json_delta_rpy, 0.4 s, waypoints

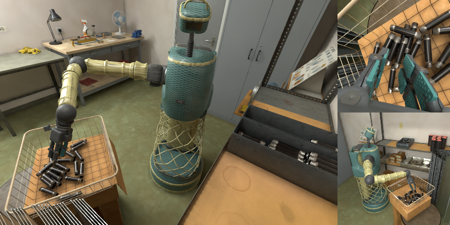R 740 -520 892, 40 -21 -89, -91 1 -41, 31. Base. Camera 1150 142 1587, -79 -18 -58, -26 96 6

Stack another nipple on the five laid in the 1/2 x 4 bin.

{"arm": {"position": {"x": 7.8, "y": -5.5, "z": -84.6}, "rotation": {"roll": 9.7, "pitch": -7.6, "yaw": 4.0}}, "base": {"forward": -0.1, "left": 0.0, "turn_left": 0.0}}
